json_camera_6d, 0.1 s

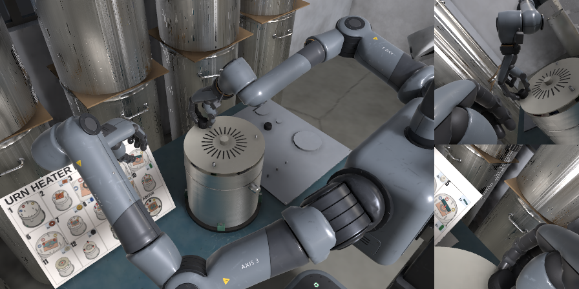R -40 -70 1069, 1 72 70, -80 -42 44, 23, tips 16 27 123, 25 68 124, 6 65 123, -14 43 56. L -196 16 860, 18 46 87, -49 81 -33, 20, tips 17 -29 123, 25 -65 125, 6 -65 124, -14 -66 121. Base. Camera 991, 0 -71 -70
{"right": {"position": [-0.040, -0.070, 1.069], "rotation": [-0.607, 0.557, -0.567, -0.795, -0.416, 0.441], "gripper": 0.023, "thumb": [0.016, 0.027, 0.123], "index": [0.025, 0.068, 0.124], "middle": [0.006, 0.065, 0.123], "ring": [-0.014, 0.043, 0.056]}, "left": {"position": [-0.196, 0.016, 0.860], "rotation": [0.854, 0.369, -0.366, -0.490, 0.808, -0.327], "gripper": 0.020, "thumb": [0.017, -0.029, 0.123], "index": [0.025, -0.065, 0.125], "middle": [0.006, -0.065, 0.124], "ring": [-0.014, -0.066, 0.121]}, "base": [0.000, 0.000, 0.000]}

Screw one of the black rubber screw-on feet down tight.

{"right": {"position": [-0.042, -0.070, 1.068], "rotation": [-0.901, 0.311, -0.303, -0.435, -0.633, 0.641], "gripper": 0.008, "thumb": [0.020, 0.035, 0.122], "index": [0.025, 0.063, 0.123], "middle": [0.006, 0.065, 0.123], "ring": [-0.013, 0.042, 0.056]}, "left": {"position": [-0.197, 0.017, 0.860], "rotation": [0.854, 0.369, -0.366, -0.489, 0.809, -0.326], "gripper": 0.020, "thumb": [0.017, -0.028, 0.124], "index": [0.025, -0.065, 0.125], "middle": [0.006, -0.065, 0.124], "ring": [-0.015, -0.065, 0.121]}, "base": [0.000, 0.000, 0.000]}
